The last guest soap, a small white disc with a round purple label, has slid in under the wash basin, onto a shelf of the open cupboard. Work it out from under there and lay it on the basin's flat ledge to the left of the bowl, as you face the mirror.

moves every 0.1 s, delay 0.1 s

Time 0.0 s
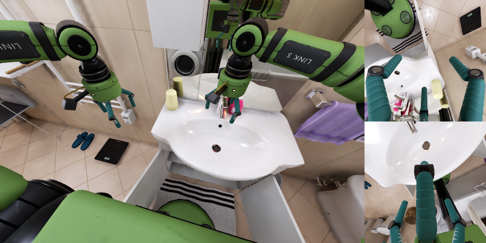C550 R537578328500600500597500476102e591530284 L444578324500600500403500524102e391514279

hold
R502498494501500501500 L506505494497497494500
R506494484502500501500 L516513485491493485497
R510490475503500502500 L527518476486488477500
R512488469503499503500 L533520471482486472500
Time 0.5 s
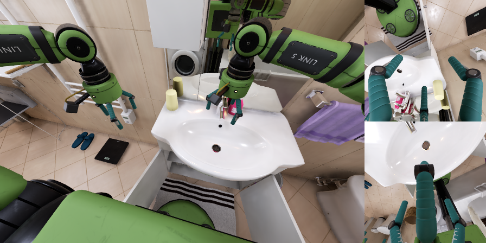C550 R538577325499600501597501476102e592530283 L447580321508600495402509520099e390515279

R512488467503499503500 L536517470481485470500
R512488467503499503500 L538513472480485469497
R513488467503499503500 L538509474479485469500
R513488468503499503500 L538506475479485470500
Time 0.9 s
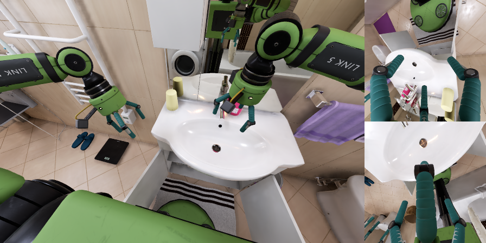C550 R542573315496600505597505477102e601529276 L458586313540589480409541500096e383528278

R513488467502499503500 L537503477478485470500
R513488467502499503500 L536500479479485470497
R513487467502499503500 L534499483478485471500
R513487467502499503500 L532499486479484471500
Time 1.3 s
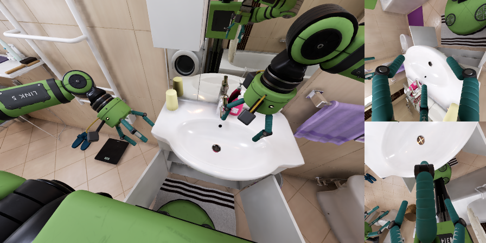C550 R546569305493599508597509478102e608529268 L469587305570566471428565474093e379543275

R513487467502499503500e519497470 L530501490479482472500
R513488467502499503500 L529503493479480473497
R512488467502499503500 L528508496478479475500e500549476
R512488467502499502500 L528513498478477477500e503547474
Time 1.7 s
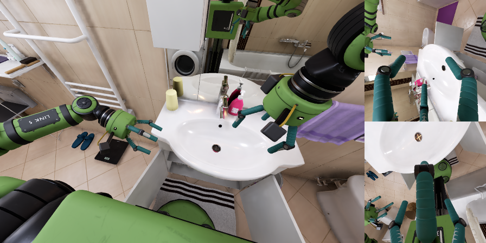C550 R550565295489599511597513479102e615529259 L479587302590535474457573447090e377559269

R513488467502499502500 L530520500477476479500
R513488467502499502500 L534526501476475482497
R513488467502498503500 L540528501474475484500
R512488467502498503500 L549526500473477486500
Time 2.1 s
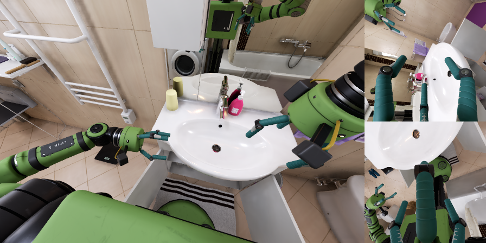C550 R554562285487598514597516481102e620529249 L488593302599509493489562423087e379574261

R513488467502498503500 L557520500471479486500
R513488467 L565511499470482485497
R513488467502499502500 L570501499470485484500
R513487467502499503500 L573493498470487483500
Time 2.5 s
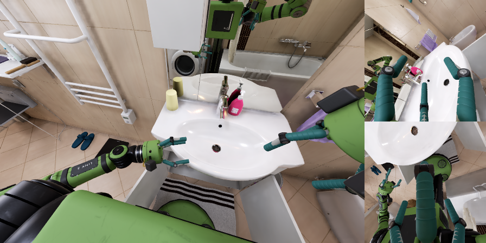C550 R557558274483597516597519483102e624531238 L506599302599494516517535408084e388593257

R513487467502499503500 L573489497469488485500
R513487467502499503500 L573488495467489487497e564543530
R513488467502498502500 L572494490465491492500e567537532
R513488467502498502500 L571503485464494498500e571531530
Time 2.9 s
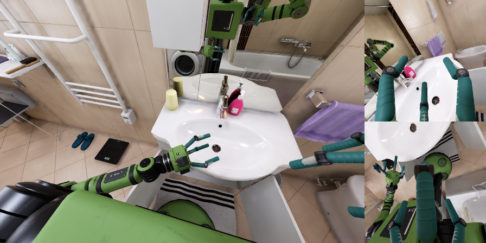C550 R561554264480596519596523485102e626533227 L528596301594486532533499405081e405610263

R510490473501499502500 L568516477465498505500e571524527
L565526470467502511497e568517523
L559535463471505516500e563511520
L552542459474507520500
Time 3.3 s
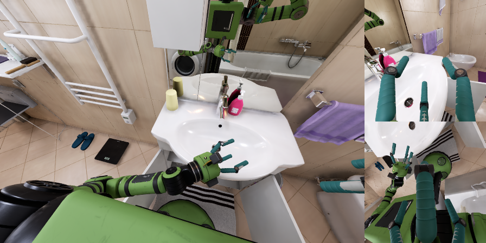C550 R564551256478595520596525486102e627537218 L549600295593502538536465413078e427619271

R500500500 L545547456478509522500
L539550453480511524500
L532552450482512526500
L527553449483514528496
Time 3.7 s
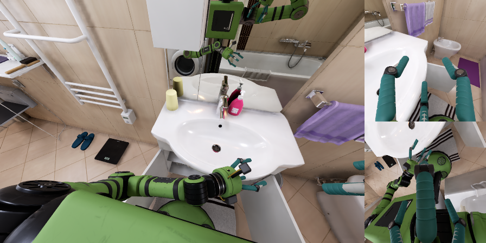C550 R564551256478596520596525486102e627537218 L563615281591532525538454420078e444621275

L520555448485515529500e545494508
L514556447485516530500e544493505
L508546456488513525500
L503528471492509517500
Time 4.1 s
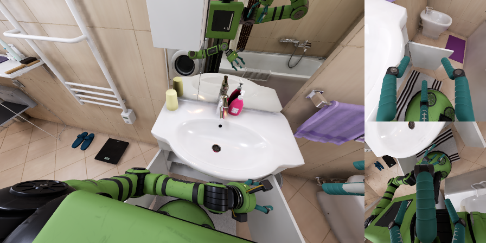C550 R564551256478596519596525486102e627537218 L570632265579561504541453422074e458619278

hold
hold
L500501499
hold
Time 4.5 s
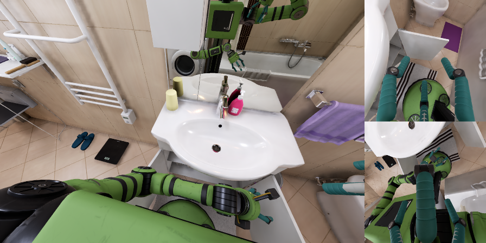C550 R564551256478596520596525486102e627537218 L570637260572569497541453422074e464618278

hold
R500501500 L500501500
R500503500e500503498 L500503500e499504499
R500507500e500507498 L500507500e499508499
R500511500e500511498 L500512500e499512500
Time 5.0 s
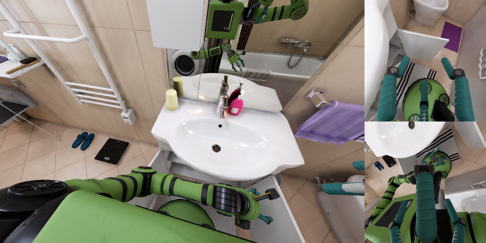C550 R564551256478596520596525486102e627536218 L570637260572569497541453422074e464617279

R500516500e500516499 L500516500e500516500
R500520500e500521500 L500520500e500521500
R500525500e500525500 L500525500e500525500
R500529500e500528499 L500529500e499528500
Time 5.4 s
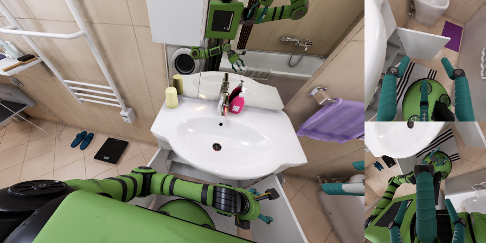C550 R564551256478596520596525486102e627536217 L570637260572569497541453422074e464617278

R500532500e500531498 L500532500e498529500
R500535500e500532497 L500535500e498530499
R500533500e500531498 L500533500e498530499
R500532500e500531499 L500532500e499530500
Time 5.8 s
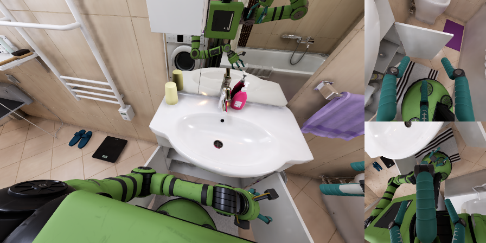C550 R564552256478596520596525486102e627536217 L570638260572569497541453422074e464617278

R500529500e500530500 L500529500e500530500
R500530500e500531500 L500530500e500530500
R500529500e500530501 L500529500e500530500
R500529500e500530500 L500529500e500530500
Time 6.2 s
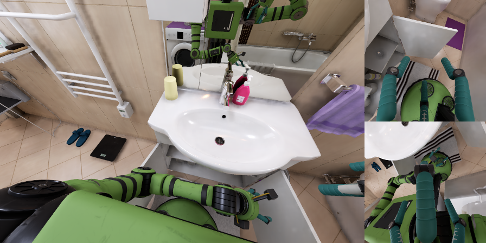C550 R564552256478596520596525486102e627536216 L570639260572569497541453422074e464617278

R500530500e500530500 L500529500e500530500
R500530500e500530499 L500530500e500530500
R500530500e500530500 L500530500e500530500
R500530500e500530500 L500531500e500530500
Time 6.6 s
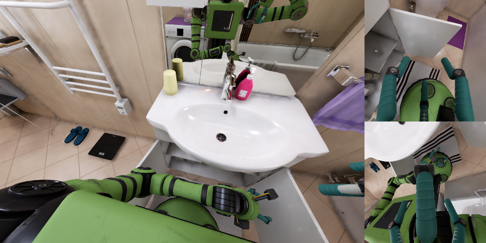C550 R564552256478596520596525486102e627536216 L570639260572569497541453422074e464617278

R500529500e500530500 L500530500e500530500
R500531500e500531500 L500531500e500530500
R500530500e500530500 L500530500e500530500
R500529500e500530501 L500529500e500529500
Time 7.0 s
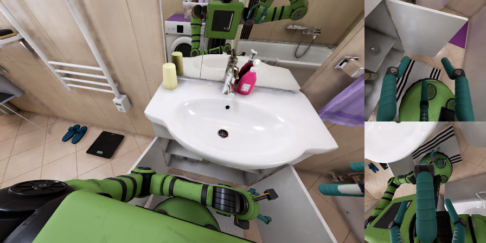C550 R564552256478596520596525486102e627536216 L570639260572569497541453422074e464617278

R500528500e500529500 L500528500e500529500
R500528500e500528501 L500527500e500529500
R500530500e500529499 L500529500e500529500
R500529500e500529500 L500529500e500529500
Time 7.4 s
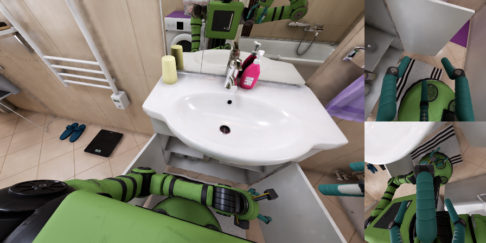C550 R564552256478596520596525486102e627536216 L570639260572569497541453422074e464617278

R500529500e500529500 L500529500e500529500
R500528500e500529501 L500528500e500529501
R500529500e500529500 L500529500e500529501
R500530500e500530500 L500530500e500529500
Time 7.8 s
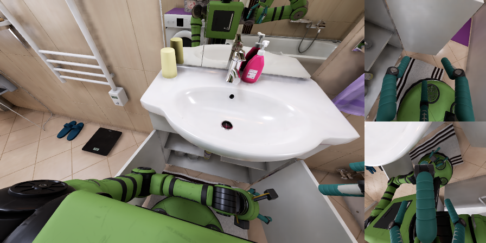C550 R564552256478596520596525486102e627536216 L570638260572569497541453422074e464617278

R500529500e500529500 L500529500e500529500
R500529500e500529500 L500530500e499529500
R500529500e500529500 L500529500e499529500
R500528500e500528500 L500528500e500529500
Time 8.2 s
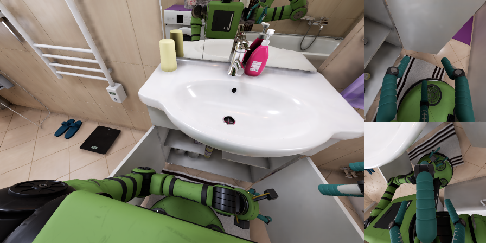C550 R564552256478596520596525486102e627536216 L570639260572569497541453422074e464617278

R500529500e500529500 L500529500e500529500
R500528500e500529500 L500528500e500529500
R500529500e500529500 L500529500e500529500
R500529500e500529500 L500528500e500529500
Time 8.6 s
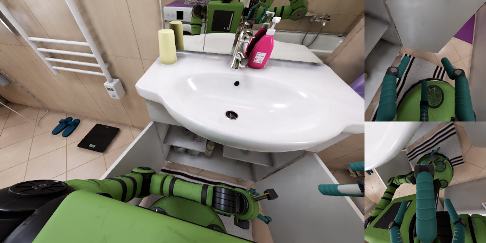C550 R564552256478596520596525486102e627536216 L570639260572569497541453422074e464617278

R500529500e500529500 L500529500e500529500
R500529500e500529500 L500529500e500529500
R500529500e500529500 L500529500e500529500
R500528500e500529500 L500528500e500529500
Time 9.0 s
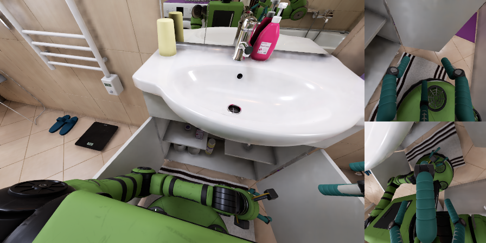C550 R564552256478596520596525486102e627536216 L570639260572569497541453422074e464617278

R500527500e500528501 L500527500e500529501
R500524500e500526503 L500524500e501529501
R500520500e500523504 L500520500e502525501
R500515500e500517503 L500515500e501519501
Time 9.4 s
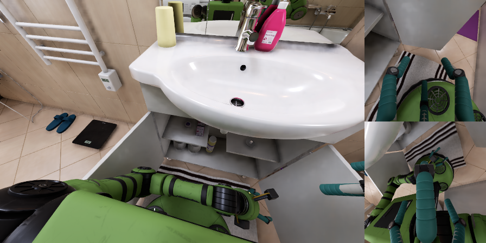C550 R564551256478596520596525486102e627536217 L570638260572569497541453422074e464617278

R500510500e500512501 L500510500e501512501
R500506500
hold
hold
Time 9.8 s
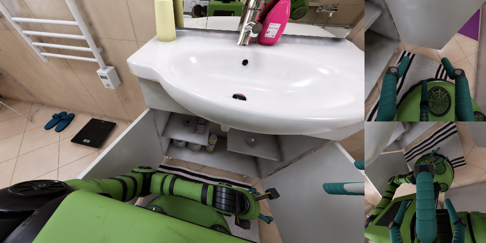C550 R564550256478596520596525486102e627536217 L570637260572569497541453422074e464618279

hold
L497503510497493500500
L493504521494485501500
L489505531491479501500
L487504535490476501500
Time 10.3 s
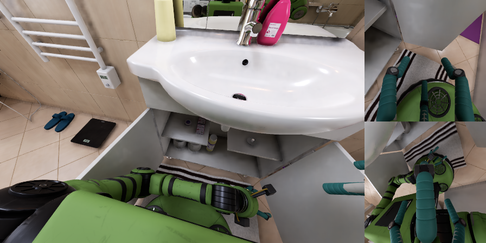C550 R564550256478596520596525486102e627536217 L569637263572569500548451427074e463618278

L485504537490476500500
L485504538491475500500
L483504540491475500500e488507486
L482504541491475499500
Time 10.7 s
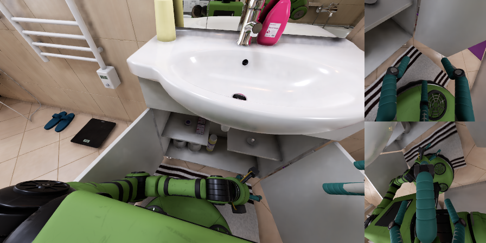C550 R564550256478596520596525486102e627536217 L565638274570570511564444448074e459620275

L481504542491475499500
L480503543492475498500
L479503544492474497500
L478502546493474497500
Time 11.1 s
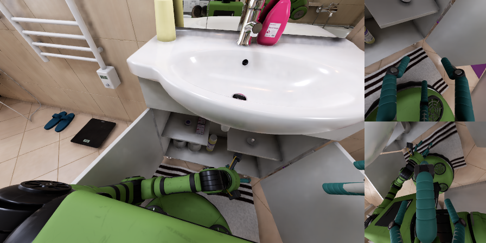C550 R564550256478596520596525486102e627536217 L559639288567571523574439472074e456622271

L477502547493474496500
L476502548493474496500
L474502549494474496500
L472502550494474495500e494502492
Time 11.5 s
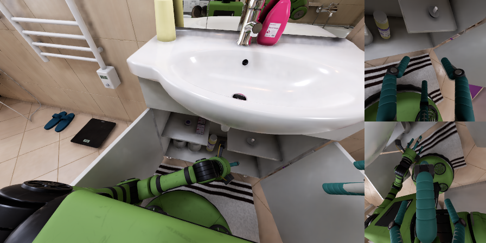C550 R564551256478596520596525486102e627536217 L552640302562571535576435498074e453623269

L471502552495475495500e495502493
L470502553496475494500
L469502554497475494500
L467502556497474493500
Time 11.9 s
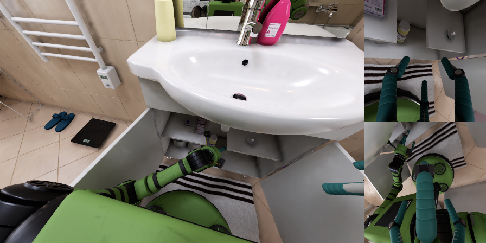C550 R564551256478596520596525486102e627536217 L544640318555570547569431522074e451623267

L465503557497474493500
L464503559498474492500
L462504561499474492500
L461505563500475492500
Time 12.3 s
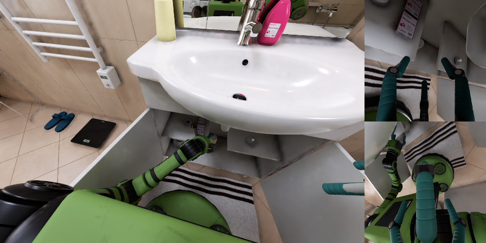C550 R564551256478596520596525486102e627536217 L533641336545567558555427542074e450623268

L459507564501475492500
L458508565502476492500
L458510564503476492500
L460512562503478492500e509496511
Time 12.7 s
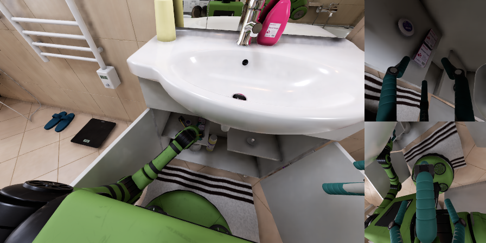C550 R564551256478596520596525486102e627536217 L521643356534563569535423553074e450623270

L464515555503481493500
L471515546503485494500
L480512530502490496500
hold
